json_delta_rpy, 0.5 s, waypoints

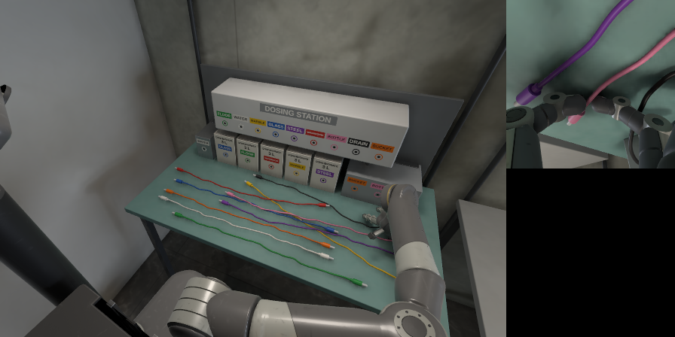R 651 -364 826, 27 -20 -94, 67 74 4, 6, tips 0 -18 158, 30 125 157, 0 11 161, -30 125 157. Base. Camera -73 -213 1648, 65 40 -65, 50 -86 -2

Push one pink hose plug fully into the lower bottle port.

{"arm": {"position": {"x": 0.3, "y": 0.4, "z": -1.6}, "grip": 0.00, "thumb": {"thumb_x": 0.0, "thumb_y": 6.9, "thumb_z": -2.4}, "index": {"index_x": 0.0, "index_y": -1.6, "index_z": 1.8}, "middle": {"middle_x": 0.0, "middle_y": -10.9, "middle_z": -5.2}, "ring": {"ring_x": 0.0, "ring_y": -2.0, "ring_z": 2.0}}, "base": {"forward": -0.1, "left": 0.0, "turn_left": 0.0}}
